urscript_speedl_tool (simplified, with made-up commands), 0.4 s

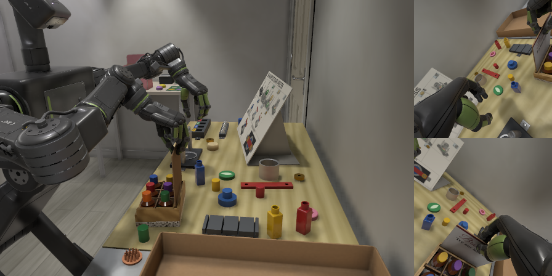R -90 300 779, 12 99 0, 99 -12 -3, 0, tips 15 40 124, 23 52 126, 6 53 125, -10 42 56, -22 42 51. L -51 282 1053, 0 100 1, -87 0 50, 32, tips 15 -23 125, 24 -70 126, 6 -70 125, -10 -41 66, -21 -39 60. Base. Camera 1306, -1 33 94, 100 3 0

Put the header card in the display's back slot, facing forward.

right: speedl(in_tool([0.001, -0.001, 0.024, -0.01, 0.02, 0.00]), a=5)
right: rq_move(255)
right: set_thumb([0.000, 0.000, 0.000])
right: set_index([0.000, 0.000, 0.000])
right: set_middle([0.000, 0.000, 0.000])
right: set_ring([0.000, 0.000, 0.000])
right: set_little([0.000, 0.000, 0.000])
left: speedl(in_tool([0.000, 0.000, 0.000, 0.00, 0.00, 0.00]), a=5)
left: rq_move(171)
left: set_thumb([0.000, 0.000, 0.000])
left: set_index([0.000, 0.000, 0.000])
left: set_middle([0.000, 0.000, 0.000])
left: set_ring([0.000, 0.000, 0.000])
left: set_little([0.000, 0.000, 0.000])
set_base([0.000, 0.000, 0.000])
